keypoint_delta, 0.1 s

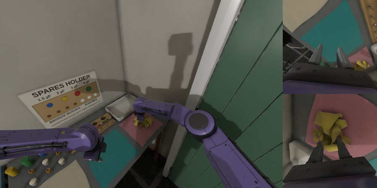R 1 607 524, 3 94 33, -8 33 -94, 42. L -201 540 238, 0 99 17, 1 -17 99, 44. Base. Head 0 36. Camera 1472, 0 59 81, 100 0 0

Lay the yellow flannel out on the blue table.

R500507501500501498499500498 L500500500 B500500500
